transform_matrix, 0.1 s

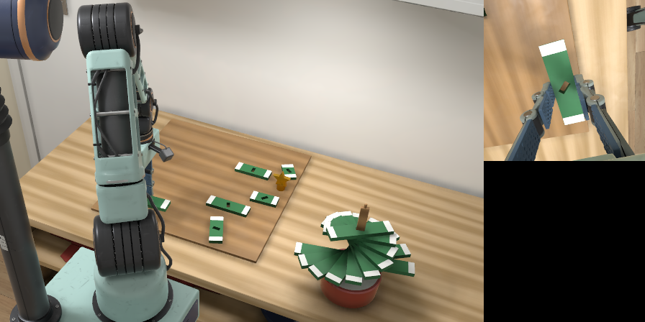R 401 203 86, 1 1 -100, -100 -9 -1, 33. Base. Camera -583 -447 1105, 73 29 -61, 39 -92 4
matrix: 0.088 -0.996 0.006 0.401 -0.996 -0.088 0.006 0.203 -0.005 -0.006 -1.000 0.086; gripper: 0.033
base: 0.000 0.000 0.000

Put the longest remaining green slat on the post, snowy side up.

matrix: 0.180 -0.984 0.001 0.405 -0.984 -0.180 -0.002 0.159 0.002 0.000 -1.000 0.115; gripper: 0.023
